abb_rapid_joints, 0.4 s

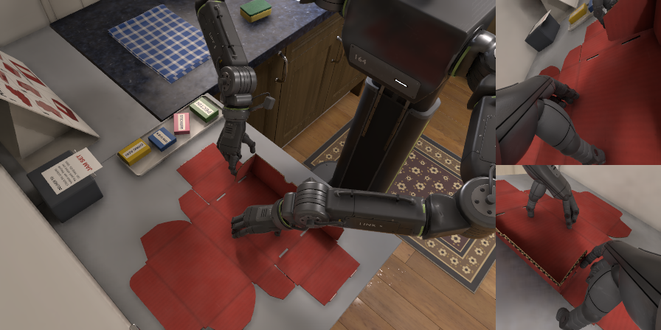R joints 99 54 -118 120 59 -37 74, 472 -118 38, -16 31 -94, 97 25 -9, 44, tips 13 1 101, 12 78 101, 6 37 62, -8 34 55, -18 33 50. L joints 75 30 -88 85 79 -45 -2, 571 22 13, 1 -2 -100, -53 85 -2, 79, tips 13 6 103, 17 -85 105, 3 -85 105, -10 -86 102, -24 -85 87. Torso joints 749. Base. Camera 886 275 841, -42 -39 -82, -70 71 2
T_ROB_R: MoveAbsJ [98.5,53.9,-118.2,119.8,59.2,-37.2,74.4], vmax, fine, tool0;
T_ROB_R: g_MoveTo 43.7;
T_ROB_R: Set_thumb [12.5,0.7,100.6];
T_ROB_R: Set_index [12.2,77.6,101.2];
T_ROB_R: Set_middle [5.6,36.6,62.4];
T_ROB_R: Set_ring [-8.3,33.7,55.3];
T_ROB_R: Set_little [-17.9,32.7,49.8];
T_ROB_L: MoveAbsJ [75.1,29.8,-88.1,85.4,78.8,-45.2,-2.3], vmax, fine, tool0;
T_ROB_L: g_MoveTo 79.1;
T_ROB_L: Set_thumb [13.4,6.3,103.3];
T_ROB_L: Set_index [17.5,-85.5,105.5];
T_ROB_L: Set_middle [3.3,-85.4,104.9];
T_ROB_L: Set_ring [-10.4,-85.9,102.1];
T_ROB_L: Set_little [-23.5,-85.2,87.3];
Set_torso [749.0];
Set_base [0.0,0.0,0.0];

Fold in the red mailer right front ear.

T_ROB_R: MoveAbsJ [95.0,49.2,-115.6,119.9,53.4,-39.8,81.7], vmax, fine, tool0;
T_ROB_R: g_MoveTo 0.0;
T_ROB_R: Set_thumb [14.6,33.4,94.8];
T_ROB_R: Set_index [15.2,45.0,94.4];
T_ROB_R: Set_middle [5.6,36.6,59.4];
T_ROB_R: Set_ring [-8.3,33.7,51.8];
T_ROB_R: Set_little [-16.9,32.7,47.8];
T_ROB_L: MoveAbsJ [74.2,29.2,-88.7,84.1,79.2,-45.3,-3.2], vmax, fine, tool0;
T_ROB_L: g_MoveTo 63.8;
T_ROB_L: Set_thumb [15.4,3.3,104.3];
T_ROB_L: Set_index [17.5,-85.5,105.7];
T_ROB_L: Set_middle [5.4,-77.3,107.9];
T_ROB_L: Set_ring [-10.5,-86.1,102.1];
T_ROB_L: Set_little [-23.6,-86.2,87.1];
Set_torso [751.6];
